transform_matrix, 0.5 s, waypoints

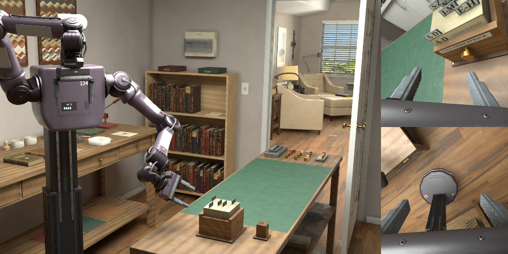R 429 -112 1416, 0 0 -100, 0 -100 0, 110. L 468 358 981, 33 79 -52, 36 -61 -71, 70. Base. Camera 2050 -683 1650, -82 54 -19, 55 84 1
right matrix: 1.000 -0.001 -0.002 0.429 -0.001 -1.000 -0.002 -0.112 -0.002 0.002 -1.000 1.416; gripper: 0.110
left matrix: 0.875 0.358 0.326 0.468 -0.045 -0.610 0.791 0.358 0.482 -0.707 -0.518 0.981; gripper: 0.070
base: 0.000 0.000 0.000

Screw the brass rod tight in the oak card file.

done
